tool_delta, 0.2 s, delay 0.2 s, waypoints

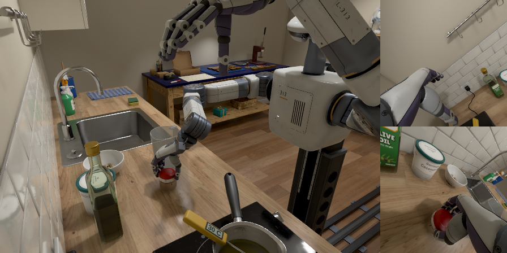R -91 503 692, -1 100 -1, -95 -1 31, 55, tips 15 13 124, 22 82 125, 4 83 125, -12 75 121, -27 81 109. L 10 68 413, -31 94 -15, 85 34 41, 96, tips 15 12 123, 21 -106 124, 4 -106 125, -13 -107 122, -28 -104 102. Base. Camera 554, -1 42 91, 100 2 0

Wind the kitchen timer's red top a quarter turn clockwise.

R498499500501499500524t500484500i499515500m500515500r500517500l500511499 L500499502498500500500 B500500500
